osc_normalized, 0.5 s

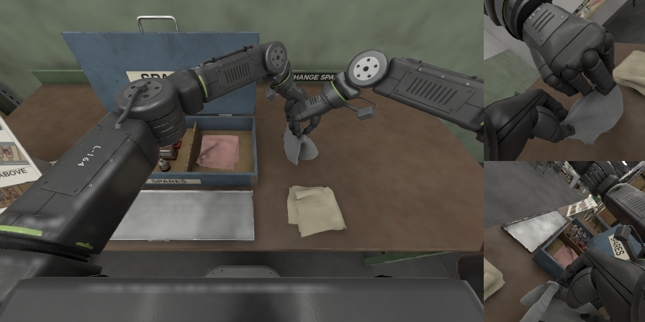R 477 -160 173, 0 0 -100, 1 100 0, 0, tips 11 27 104, 20 38 104, 5 41 106, -8 36 47, -18 35 43. L 563 -160 154, 0 0 -100, 1 100 0, 1, tips 13 -30 105, 20 -43 106, 4 -43 106, -9 -36 47, -18 -35 42. Base. Head 0 55. Camera 127 -2 548, 57 0 -82, 0 -100 0

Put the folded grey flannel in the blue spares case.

[-0.007, 0.081, 0.242, 0.000, 0.000, 0.000, 0.99, 0.000, 0.000, 0.000, 0.000, 0.000, 0.000, 0.000, 0.000, 0.000, 0.000, 0.000, 0.000, 0.000, 0.000, 0.000, -0.009, 0.086, 0.277, 0.000, 0.000, 0.000, 1.00, 0.000, 0.000, 0.000, 0.000, 0.000, 0.000, 0.000, 0.000, 0.000, 0.000, 0.000, 0.000, 0.000, 0.000, 0.000, 0.000, 0.000, 0.000, 0.000, 0.000]
